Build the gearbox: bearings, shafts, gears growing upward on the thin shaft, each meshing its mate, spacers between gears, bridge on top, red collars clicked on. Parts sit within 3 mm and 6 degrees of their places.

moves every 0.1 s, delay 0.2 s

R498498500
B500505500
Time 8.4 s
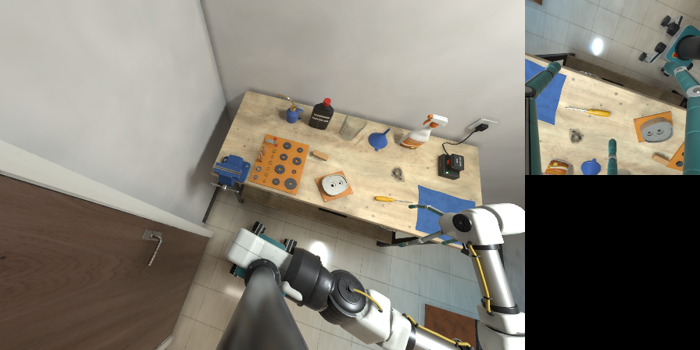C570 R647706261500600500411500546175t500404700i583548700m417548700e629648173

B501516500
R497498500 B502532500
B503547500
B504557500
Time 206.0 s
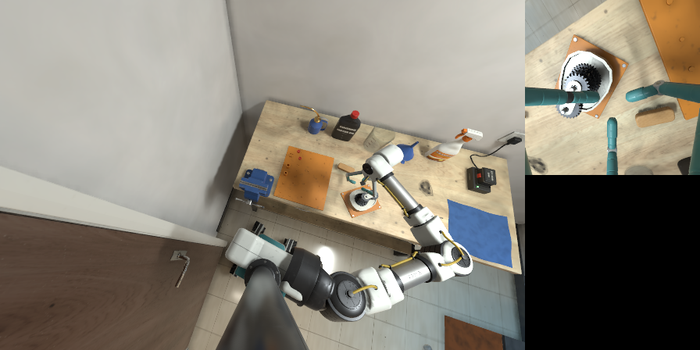C570 R611746324503600493478507597040t500474668i524514668m477513668e633671243

R445499540502515500500
R446498539502515500500
R446499540502515500500
R446500539502515500500
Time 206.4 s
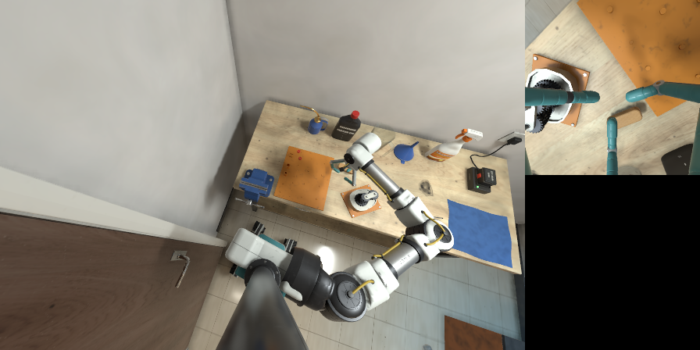C570 R593746338502600494494506600040t500474668i523514668m477513668e625674259

R445501540502515500500e467507542
R445503539503515500500e465506541
R446508539503515500500e463506539
R447515538503514500500
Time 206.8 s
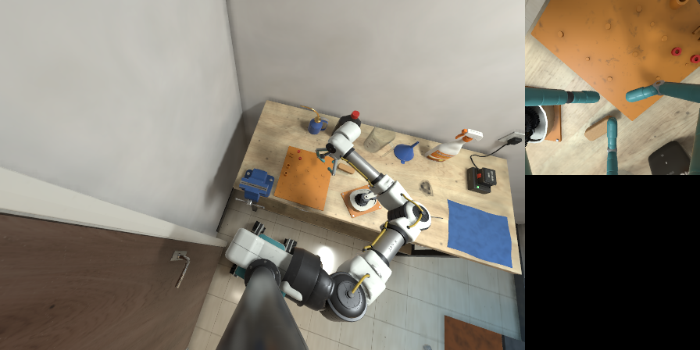C570 R575747352501600496512504599040t500474668i523514668m477513668e614677275

R451525535502514500500
R455534532502513500500
R465543525502512500500
R474549518502510500500
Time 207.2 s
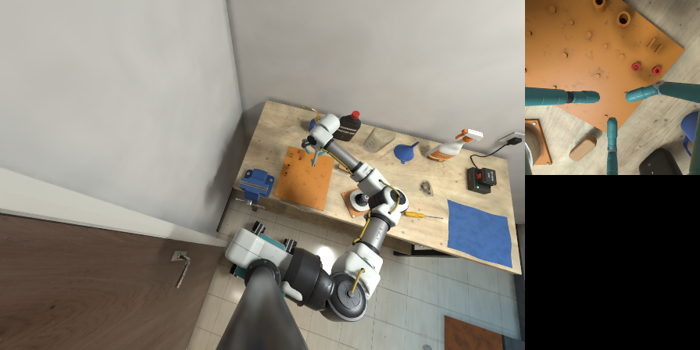C570 R558753364500600498529502596040t500474668i523514668m477513668e600681286

R484545510502507500500
R491536505502504500500
R497520501
R498509499
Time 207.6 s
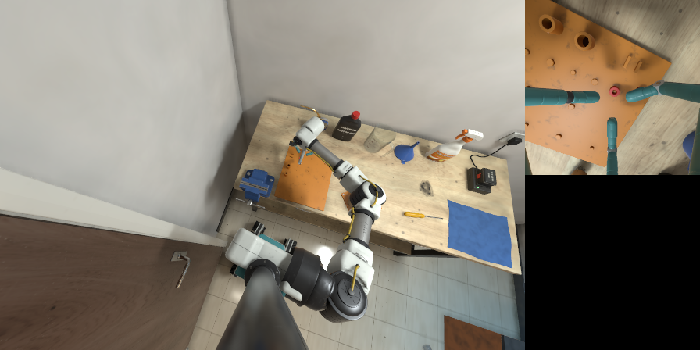C571 R550768370500600499539501592040t500474668i523514668m477513668e591689289

hold
hold
R499499500
hold
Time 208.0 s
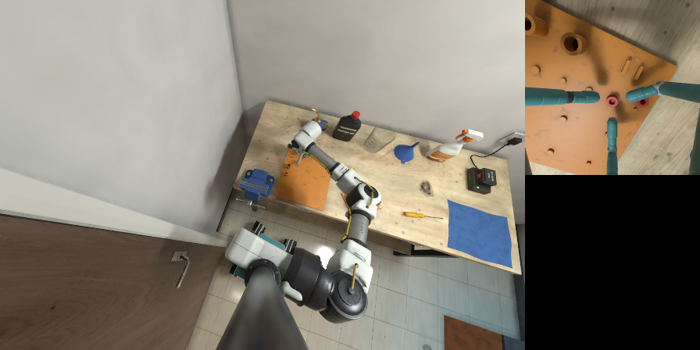C571 R549772371500600500540500592040t500474668i523514668m477513668e590690289

R500501500t500505500i495497500m505498500e500497501
R500505499
R501509499t500505500m504498500
R500512498t500503499i498499499m503498499
R499510499t500501500i499499500m501499500
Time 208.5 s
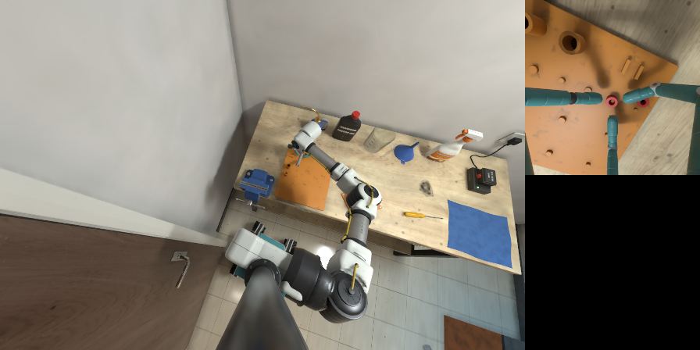C571 R550774371500600500540500592030t500479668i519511668m482511668e590690289

hold
hold
hold
Rt500503500i497499500m502499500
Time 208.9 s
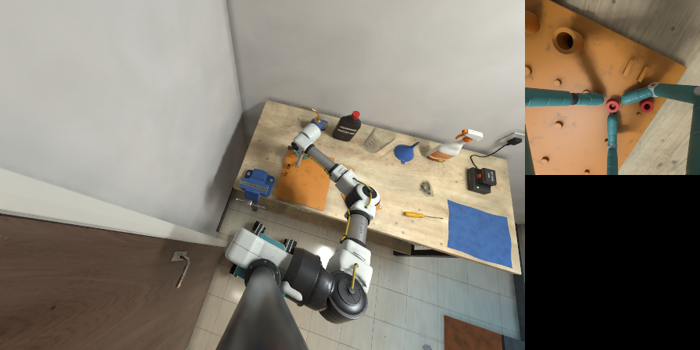C570 R550777371500600500540500592027t500480668i518510668m483510668e590691288

Rt500505500i495498500m504498500
Rt500505500m504497500
Rt500505500i496497500m504497500
Rt500505500i496497500m504497500
Rt500505500i496497500m505498500
Rt500502498i498499498m502499498
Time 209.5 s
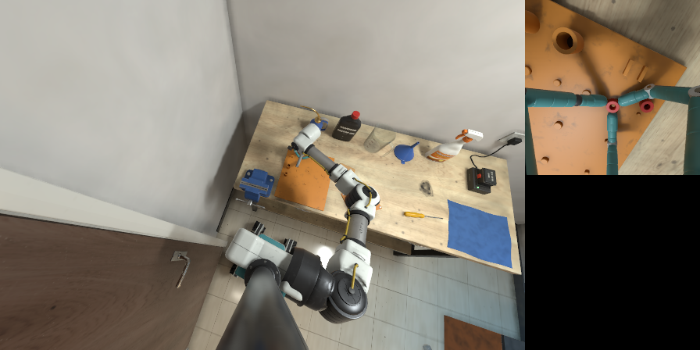C571 R550777371500600500540500592016t500486668i513507668m487507668e590691289

Rt500503497i495497496m505497496
Rt500504496i494497495m506497495
R499498499i494497497m505497497
R499497499
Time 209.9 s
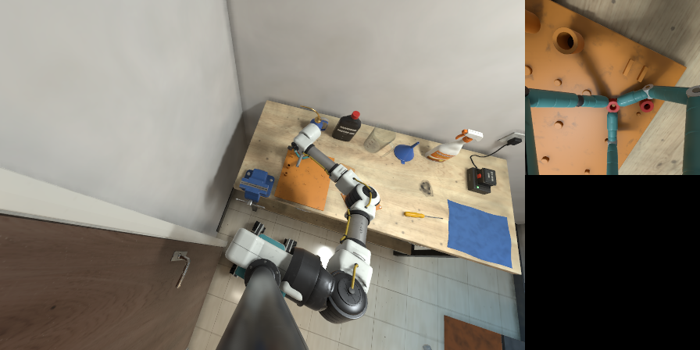C571 R550777371500600500540500592014t500487667i512507667m488506667e590691288

R499495500i495497498
R499493500t500503499
R498488500
R499480499
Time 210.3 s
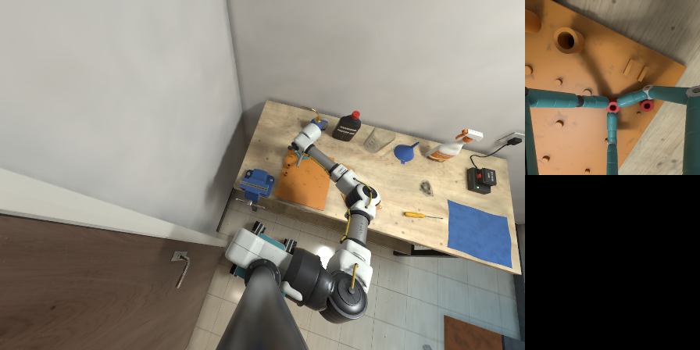C571 R550776371500600500540500592013t500488666i512507667m488506667e590691289

R501465497
R506451494500499500500
R514442489500498500500e526474494
R524441481499497500500e533473487
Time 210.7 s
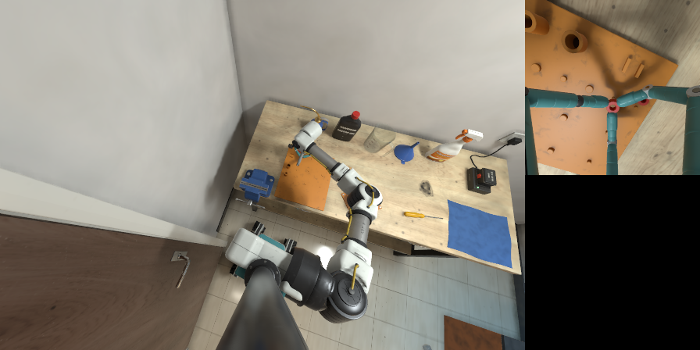C571 R550768370500600500540500592013t500488667i512507667m488506667e593687288

R535448474499497500500e540475478
R544458467499497500500e543480470
R550470463499497500500
R554479460499496500500
